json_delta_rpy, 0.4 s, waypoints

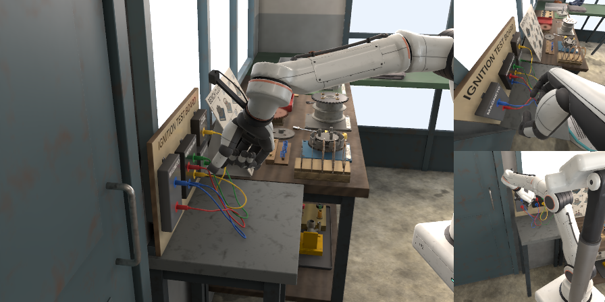R 732 -94 221, 53 -2 -85, -45 -86 -26, 25, tips 24 34 155, 24 99 157, 8 62 105, -14 57 93, -30 56 85. Base. Camera 868 906 724, -14 -90 -41, -99 16 -1

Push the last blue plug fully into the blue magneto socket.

{"arm": {"position": {"x": -47.6, "y": 18.3, "z": 16.5}, "rotation": {"roll": 0.0, "pitch": 0.5, "yaw": -0.1}, "thumb": {"thumb_x": 0.0, "thumb_y": -0.4, "thumb_z": 0.2}, "index": {"index_x": 0.5, "index_y": 0.0, "index_z": 0.0}, "middle": {"middle_x": -0.1, "middle_y": 0.1, "middle_z": 0.2}, "ring": {"ring_x": -0.1, "ring_y": -0.1, "ring_z": 0.0}, "little": {"little_x": -0.3, "little_y": 0.1, "little_z": -0.4}}, "base": {"forward": 0.1, "left": -0.1, "turn_left": 0.0}}
